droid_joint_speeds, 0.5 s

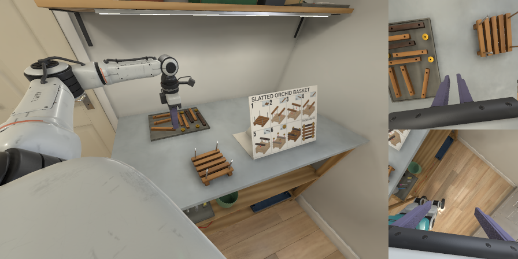R joints -10 132 36 92 -46 106 -154, 367 -352 410, 0 0 -100, 0 -100 0, 128. L joints 117 76 -116 96 97 -89 -9, 427 459 142, 0 0 -100, -46 -89 0, 21. Torso joints 392. Base. Head 43 40. Camera 132 58 520, 56 52 -64, 68 -73 0

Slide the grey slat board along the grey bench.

[0.00, 0.00, 0.00, 0.00, 0.00, 0.00, 0.00, 0.00, -0.12, 0.24, 0.04, -0.28, -0.11, 0.04, -0.53, 0.84, 0.000, 0.000, 0.000, 0.000, 0.00, 0.00]
